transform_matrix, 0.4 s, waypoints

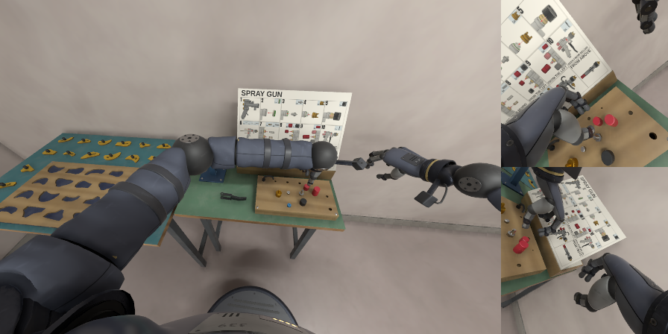R 546 -362 972, 41 1 -91, 72 60 33, 30, tips 15 24 125, 24 69 126, 6 69 125, -10 40 66, -22 39 59. L 539 -162 908, -5 -4 -100, -99 11 4, 30, tips 15 -24 124, 24 -69 125, 7 -70 125, -10 -40 67, -21 -39 59. Base. Camera 128 9 1394, 67 8 -74, 12 -99 0
right matrix: -0.554 0.723 0.413 0.546 0.796 0.605 0.010 -0.362 -0.243 0.334 -0.911 0.972; gripper: 0.030; thumb: 0.015 0.024 0.125; index: 0.024 0.069 0.126; middle: 0.006 0.069 0.125; ring: -0.010 0.040 0.066; little: -0.022 0.039 0.059
left matrix: -0.108 -0.993 -0.046 0.539 -0.993 0.110 -0.037 -0.162 0.042 0.042 -0.998 0.908; gripper: 0.030; thumb: 0.015 -0.024 0.124; index: 0.024 -0.069 0.125; middle: 0.007 -0.070 0.125; ring: -0.010 -0.040 0.067; little: -0.021 -0.039 0.059
base: 0.000 0.000 0.000

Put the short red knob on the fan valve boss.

right matrix: -0.554 0.722 0.413 0.546 0.796 0.605 0.010 -0.362 -0.243 0.335 -0.911 0.972; index: 0.023 0.070 0.126; little: -0.021 0.039 0.060
left matrix: -0.144 -0.990 0.000 0.539 -0.990 0.144 -0.002 -0.164 0.002 0.000 -1.000 0.872; gripper: 0.031; middle: 0.006 -0.070 0.125
